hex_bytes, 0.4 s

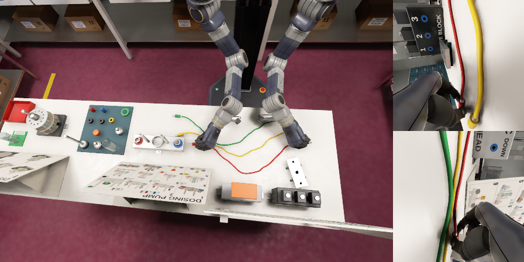R -94 939 268, -80 60 -1, 2 0 -100, 2, tips 15 35 123, 16 60 124, 7 44 68, -10 40 60, -21 39 55. L 372 938 262, 79 61 -5, 6 0 100, 1, tips 15 -36 124, 16 -60 125, 7 -45 63, -10 -43 56, -22 -41 51. Base. Camera 1810, -10 94 33, 99 10 0

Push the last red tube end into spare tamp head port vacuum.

74B7FF7717F37FF7F8FF08078647DD8147B17E28018027DB80180B7F07FB8107DD7507F577D80C80080AFFF80A7BE7E580F8537D9800800800800800800800800800800800800
